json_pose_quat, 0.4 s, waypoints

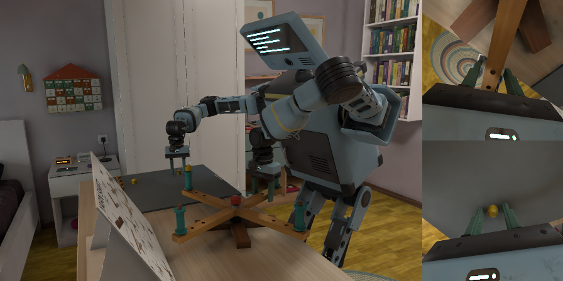R 443 -438 23, -2 -1 -100, 89 -45 -1, 42. L 386 82 57, -1 0 -100, 21 -98 0, 52. Base. Camera 1079 838 482, -53 -82 -22, -84 55 -3
{"right": {"position": [0.443, -0.438, 0.023], "rotation": [0.000, 0.852, 0.523, -0.009], "gripper": 0.042}, "left": {"position": [0.386, 0.082, 0.057], "rotation": [0.001, -0.994, -0.107, 0.004], "gripper": 0.052}, "base": [0.000, 0.000, 0.000]}

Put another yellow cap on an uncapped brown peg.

{"right": {"gripper": 0.013}, "left": {"position": [0.386, 0.082, 0.058], "rotation": [-0.005, -0.995, -0.102, 0.000], "gripper": 0.023}}
